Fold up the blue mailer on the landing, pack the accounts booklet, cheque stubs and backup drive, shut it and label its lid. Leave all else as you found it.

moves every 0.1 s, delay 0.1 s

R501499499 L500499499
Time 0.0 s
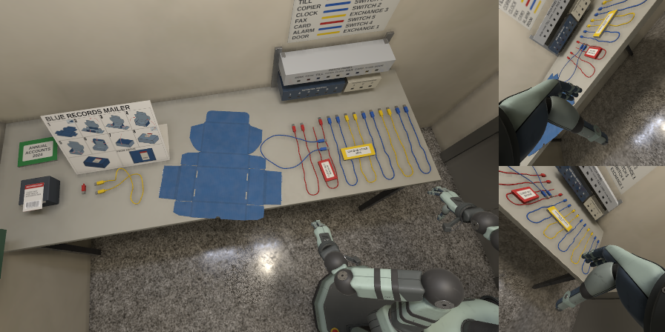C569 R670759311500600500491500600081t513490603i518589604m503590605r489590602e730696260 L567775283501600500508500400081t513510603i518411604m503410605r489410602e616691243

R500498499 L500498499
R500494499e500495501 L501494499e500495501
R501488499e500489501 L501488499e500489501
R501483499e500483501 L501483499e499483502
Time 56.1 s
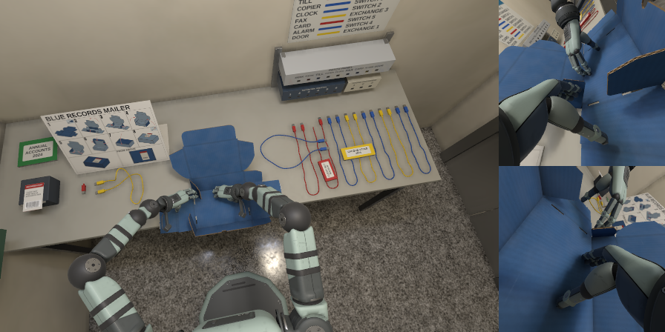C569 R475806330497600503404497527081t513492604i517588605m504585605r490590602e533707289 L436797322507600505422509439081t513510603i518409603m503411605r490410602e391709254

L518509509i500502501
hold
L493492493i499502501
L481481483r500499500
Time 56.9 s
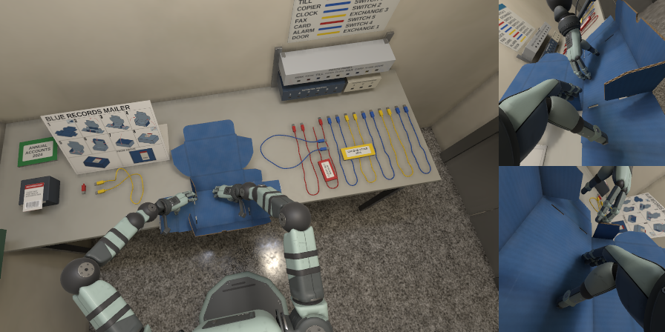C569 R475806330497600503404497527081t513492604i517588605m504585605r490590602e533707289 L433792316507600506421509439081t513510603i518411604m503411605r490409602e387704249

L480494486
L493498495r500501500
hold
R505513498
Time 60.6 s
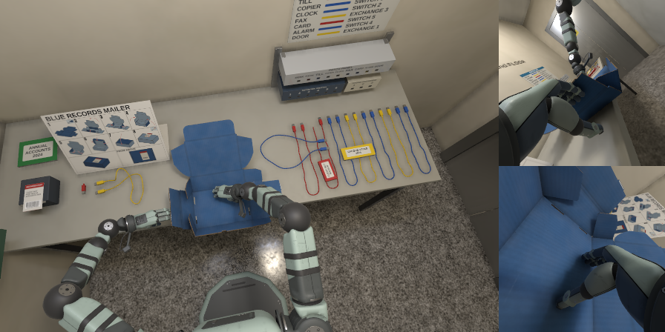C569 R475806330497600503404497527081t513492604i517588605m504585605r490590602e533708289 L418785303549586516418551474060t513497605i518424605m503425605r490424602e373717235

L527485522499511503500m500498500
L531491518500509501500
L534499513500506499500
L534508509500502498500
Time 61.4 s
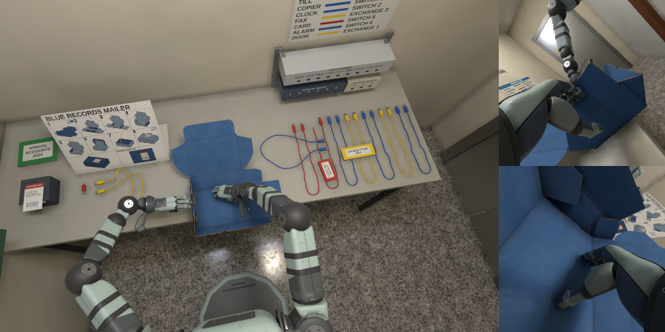C569 R475806330497600503404497527081t513492604i517588605m504586605r490590602e533707289 L432780312548588508413548487060t513497605i518425605m503424605r490424602e384717249

L462503487500493501500
L462502489500494501500m499500500
L462500491499495502500m500501500
L461499492499495503500
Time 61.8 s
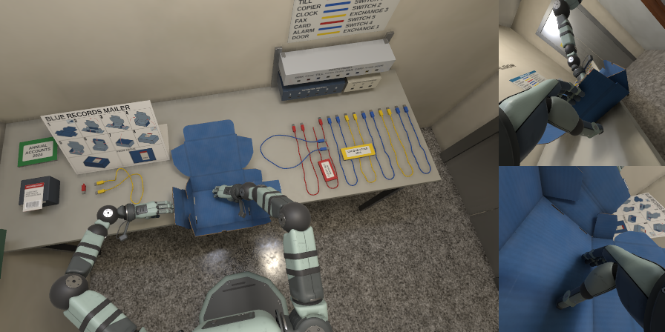C569 R475806330497600503404497527081t513492604i517588605m503586605r490590602e533707289 L415781307545588512414547479060t513497605i518425605m503423605r490424602e377715241

L469498494499496502500
L485499497
hold
hold
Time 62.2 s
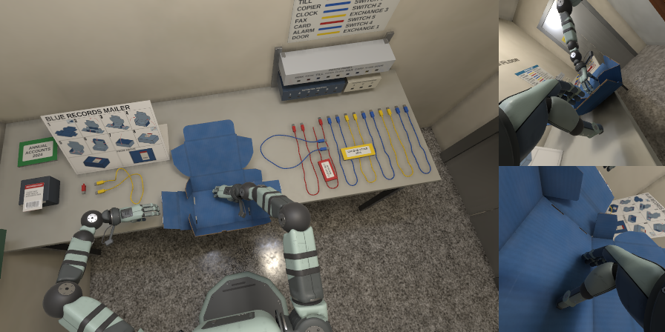C569 R475806330497600503404497527081t513492604i517588605m503585605r490590602e533708289 L404781305543589513414545475060t513497605i518425605m503424605r490424602e374716236

hold
hold
R517496499 L509486502498496506500t500503500i500497500m500497500r500497500e503473495
R530479500 L516472503495492512500t500507500i500493500m500493500r500493500
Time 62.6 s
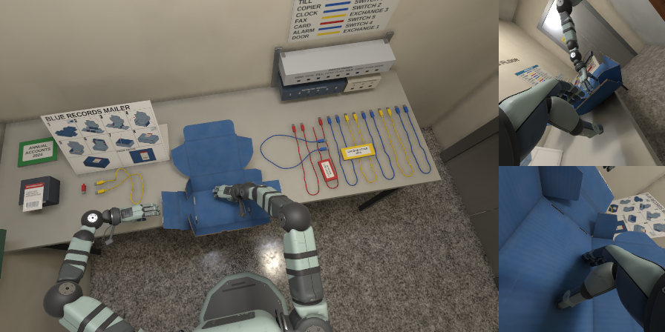C569 R476806330498600503404497527081t513492604i517588605m503588605r490590602e533708289 L404780305542590512414544474060t513497605i518424605m503424605r490424602e374716236

R534467496 L521467501495490514500t500510500i500490500m500490500r500491500
R535467486500501502500t500498499i500501499 L524471501495490513500t500510499i500490499m500489500r500490500
R533476474 L530485506495491511500
R531486467500501501500i500501500 L537502513496493509500t500504499i500497499r500496500
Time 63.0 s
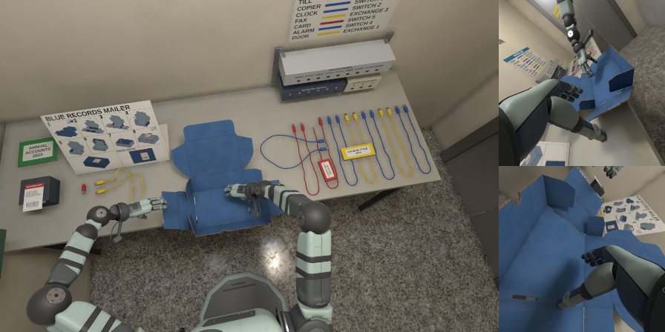C569 R491794327497600502404496528081t513491603i517588604m503589605r490590602e544695286 L413768307521597510412524458081t513508604i518413605m503413605r490413602e379693233

R530492465500502501500t500499500 L541514518497495507500
R531493464500502501500 L543519519497496506500
R532493462501502501500 L544520517497496505500
R532492461501502502500 L543520516498496505500
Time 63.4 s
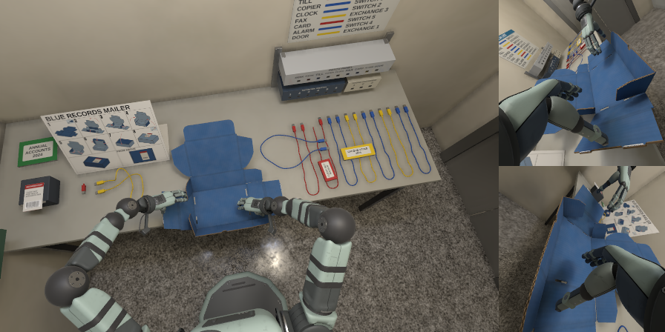C569 R504790311495600503405494530081t513489603i517589604m503589605r490590602e555685279 L430775314510599505414511450081t513511603i518411604m503411605r490410602e391688244

R531492461 L543520515498497504500
R531493462500501501500 L542521515498497504500
R531493462500502501500 L539526514498497504500e528521526
R530494464500502501500 L536531511e525526523
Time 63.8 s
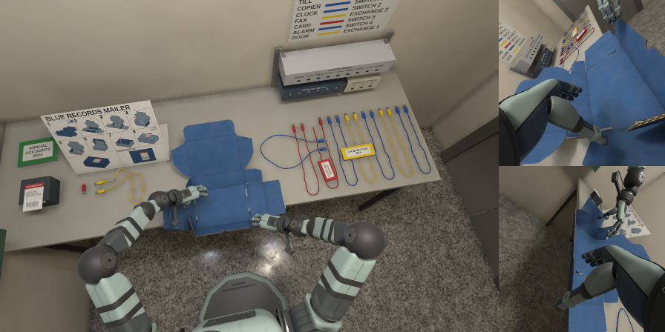C569 R517786294492600504406491533081t513489603i517589604m503589605r490590602e569679270 L449785321503600501416503446081t513511603i518411604m503410605r490410602e404692256

R526504471500501501500 L531535507e523529521
R522515481500501501500 L527536504e519531517
R512528500 L516529502
R502536515 L506518500
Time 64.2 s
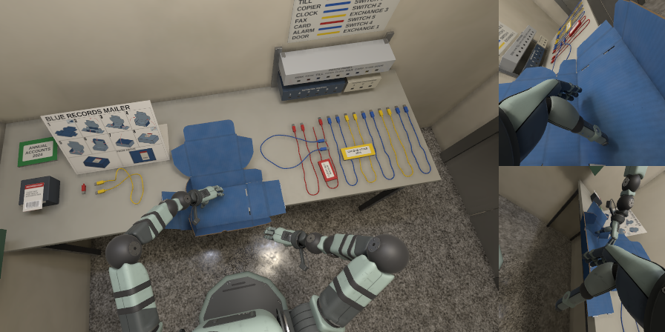C569 R528790283490599505407489535081t513489603i517589604m503589605r490590602e582681262 L462800324502600500416502445081t513511603i518411604m503410605r490410602e414704265

R497524513 L500513500
L498511499
R499499498 L499505497
hold
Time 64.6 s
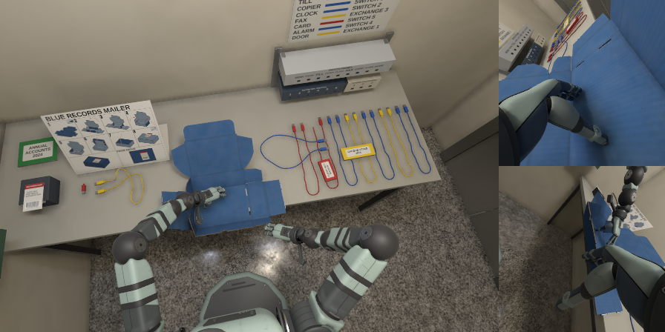C569 R528799288491599504407490535081t513489603i517589604m503589605r490590602e583691269 L463805325502600501417503445081t513511603i518411604m503410605r490410602e416709267

hold
L499501499t500499500
L499502499
L498504498
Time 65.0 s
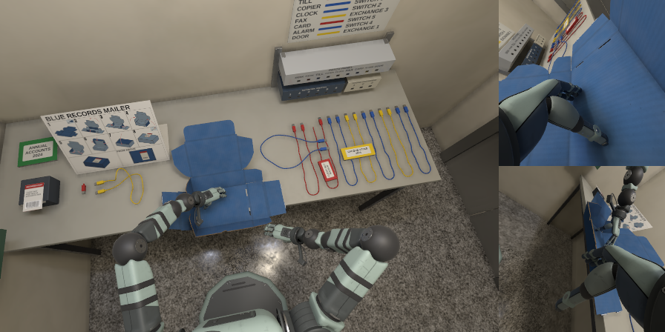C569 R528799288491599504407490535081t513489603i517589604m503589605r490590602e583691269 L463805325502600501417503445081t513511603i518411604m503410605r490410602e416710267

L498507498
L498509498499500501500
L498510498m500501501
hold
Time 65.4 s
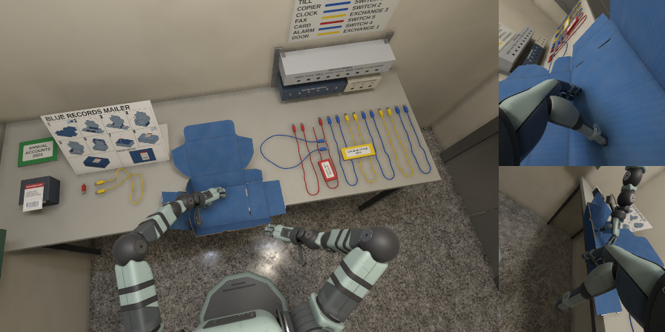C569 R528799287491599505407490535081t513489603i517589604m503589605r490590602e583691269 L463806325503600502417504445081t513511603i518411604m504410604r490410602e416710267

hold
R511504502 L498510497
R519507505e511506494 L498511497t500497500
R504507509500501499500e502507502 L498512497
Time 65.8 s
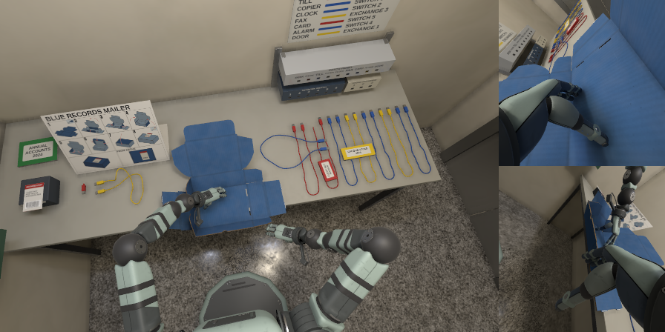C569 R531800288491599504407490535081t513489603i517589604m503589605r490590602e584691269 L463806325503600503417504445081t513512602i518411604m504410605r490410602e416711267

R484505514 Lt500499500m499500502
R480501522 Lt500501500
R486497528 L497512497t500502499
R489496530 Lt499503499
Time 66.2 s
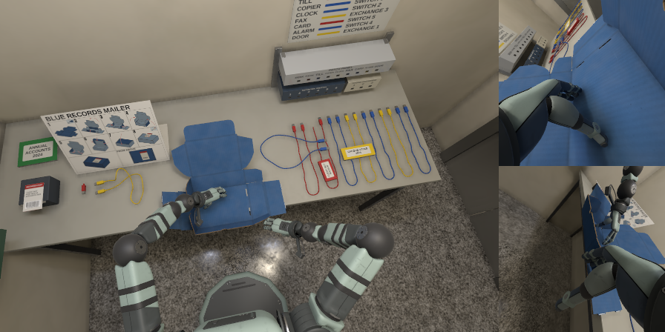C569 R527801296492600505407491535081t513489603i517589604m503589605r490590602e581693272 L463806325504600503417505445081t513512602i518411604m504411605r490410602e416711267

R488496530
R484496528
R480496525m500501500r499501500 L497513497m499498501
R475496517
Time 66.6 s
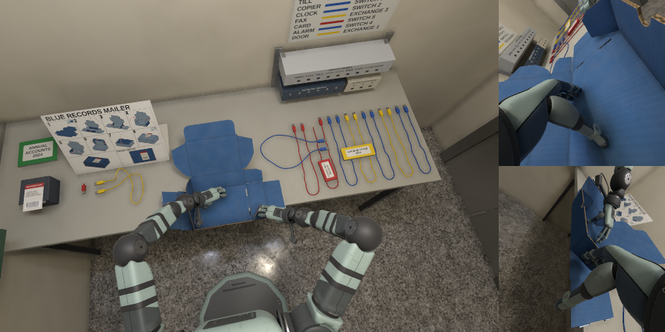C569 R521800308492600505407491535081t513489603i517589604m504588605r490590602e574693276 L464806325504600504417505445081t512514601i518411604m504412605r490410602e416711267

R472498508
R471501497 Lm499497501
R473503488i501502499r500499500
R476506481 Lm499496501
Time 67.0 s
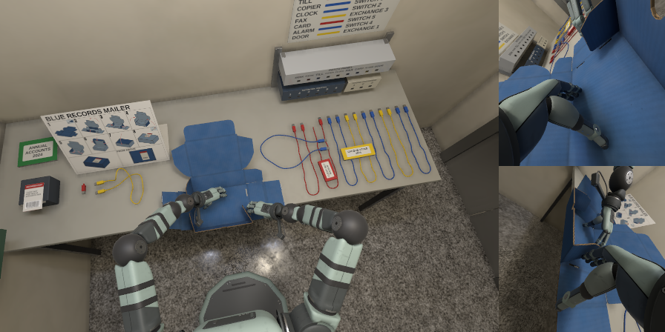C569 R509799310492600505407491536081t513489603i517587605m504590605r489591602e566694280 L464806325504600504417505445081t512514601i518411604m504412605r490410602e416711267

R481508479i501503499
R489505486
R499500497 Lm498496501
R516490510
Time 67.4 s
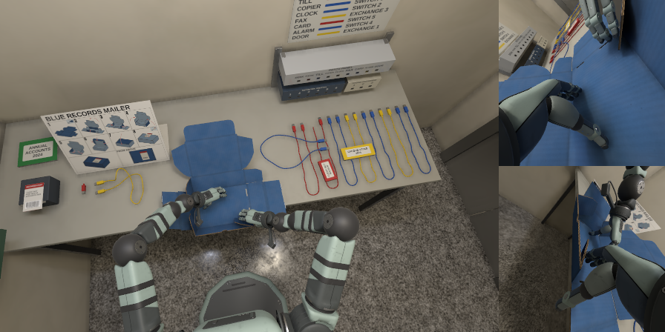C569 R503801303492600505407491536081t513489603i517590604m504590605r489590602e561695283 L463806325504600504417505445081t512514601i518411604m504411605r490410602e416711267

R532482521 Lm498495501
R537484530
R534490537i500499501
R522492545
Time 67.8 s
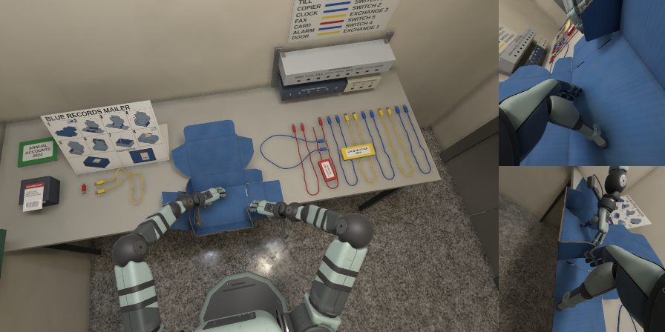C569 R516795313492600505407491535081t513489603i518591604m504590605r489590602e568691278 L463806325504600504417505445081t512514601i518411604m503411605r490410602e416711267

R509491550
R502491552
R500490553 Lm498495501
R500490552500500500500
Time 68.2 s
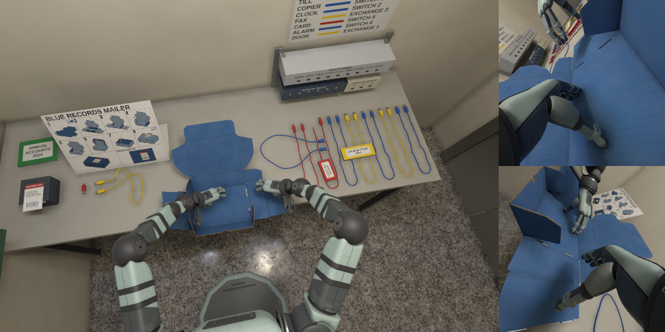C569 R521791335492600504407491535081t513490603i518587605m503590605r489590602e567695281 L463806325504600504417506445081t512514601i518411604m504411605r490410602e415711267

R499490552
R500493551 Lm498494500
R500495548
R500498531
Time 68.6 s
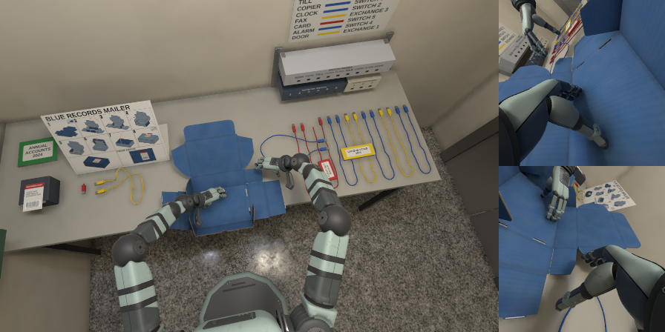C569 R521787357492600504407492535081t513490603i518587605m503590605r489590602e560707287 L463806325505600504417506445081t512514601i518411604m504411606r490410602e415711267

R501499512 Lt500501499
R501499503 L498512497
hold
R500502501
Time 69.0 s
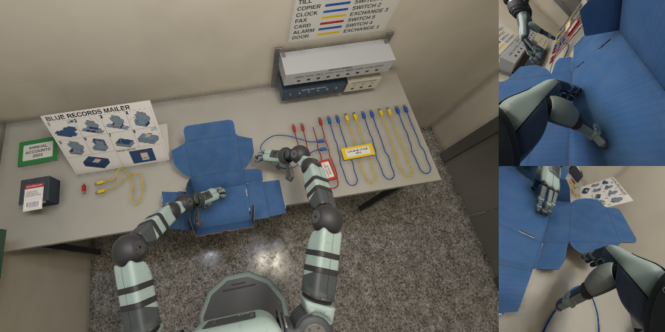C569 R521786362492600504407491535081t513490603i518587605m503590605r489590602e557715289 L463806325504600504417506445081t512514600i518411604m503410605r490410602e415711267

R500514501
R501530500
R502530497
R502521493
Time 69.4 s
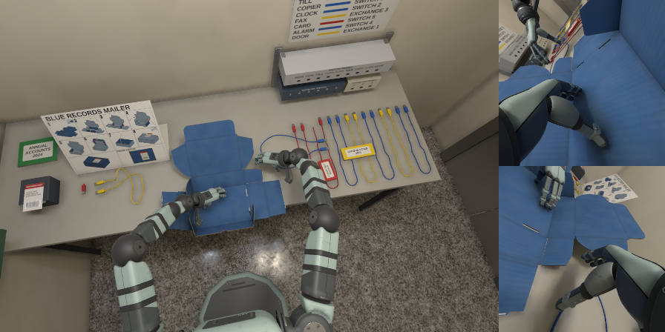C569 R521795362493600504407492535081t513490603i518587605m503590605r489590602e557720289 L463806325504600504417506445081t512514600i518411604m504410605r490410602e415711267

R503511488
R503504485e511486497
R503498482e514480495
R504496479
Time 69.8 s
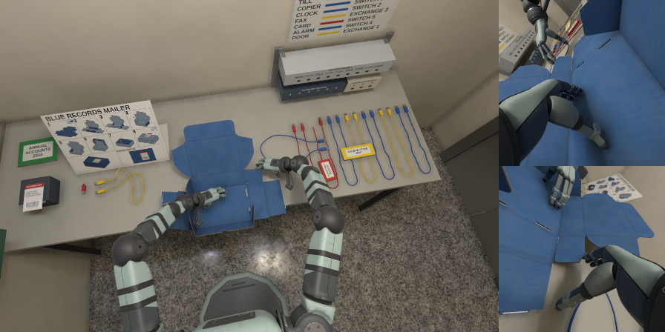C569 R522798356492600505407491536081t513490603i516588604m503590605r489590602e559718289 L463806325505600504417506445081t512514600i518411604m504410605r490410602e415711267

R502495477 Lm497495500
R497496474i502501500
R491498473i503501500 Lt501501500
R485497477 Lm498495500
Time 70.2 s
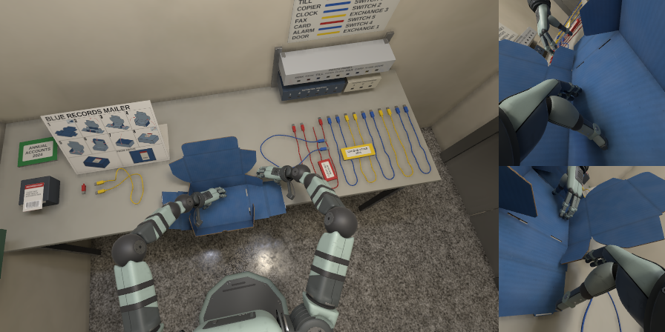C569 R522796346492600505407491536081t513490603i517588604m503590605r489590602e565708286 L463806325504600504416506445081t512515600i518411604m503410605r490410602e415711267

R480498481
R477500485i501501500 Lt501500500
R475501488
R473503491 L498512498
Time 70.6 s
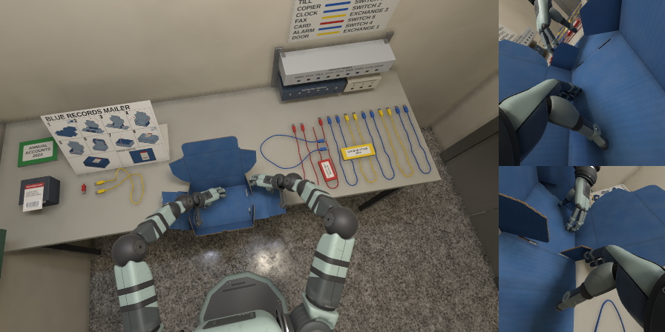C569 R513795338492600505407491536081t513490603i518589604m503590605r489590602e563701284 L463806325504600504416506445081t512515600i518411604m503410605r490410602e415711267

R472506495i501502499
R473510498
R474512500i500502499
R476513502i499502499 L499512498
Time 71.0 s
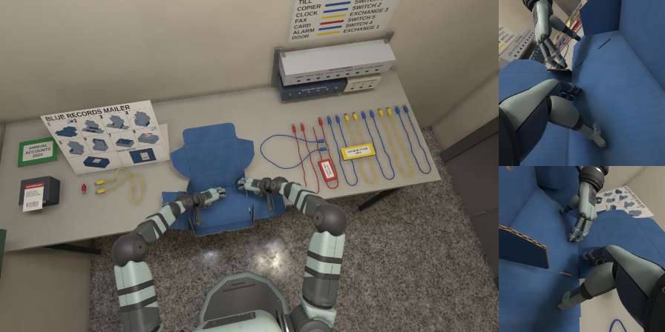C569 R501798336492600505407491535081t513490603i519587605m503590605r489589602e556702287 L463806325504600504416506445081t512514600i518411604m503410605r490410602e415711267

R484510502 Lm498496501
R495504501r501502500
R511493495i500503499
R524482489
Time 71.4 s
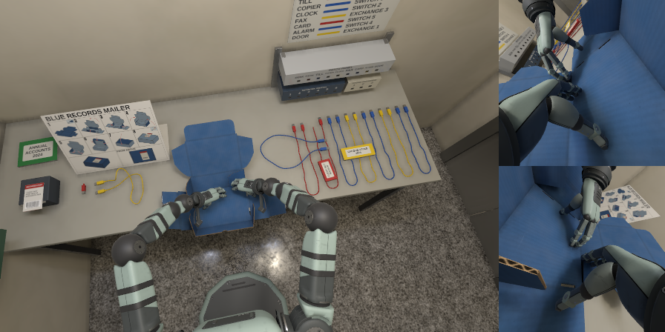C569 R496801336492600505407491535081t513489603i518586605m503590605r490590602e551705288 L463806325504600504416506445081t512515600i518411604m503410605r490410602e415711267

R532479487
R536482487
R538486488r499499500
R537489490
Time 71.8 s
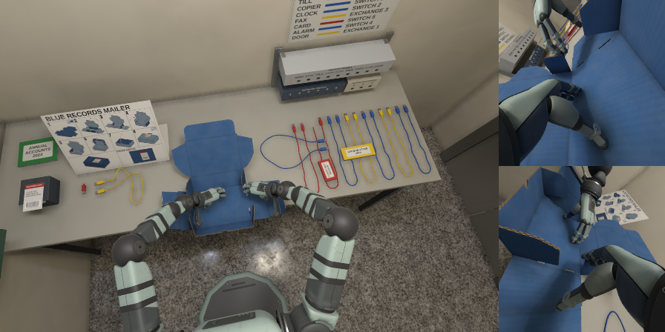C569 R510792329492600505407491535081t513489603i518588605m503590605r490591602e561696283 L463806325504600504416506445081t512515600i518411604m503410605r490410602e415711267

R525494494
R510499498
Lm498496500
hold
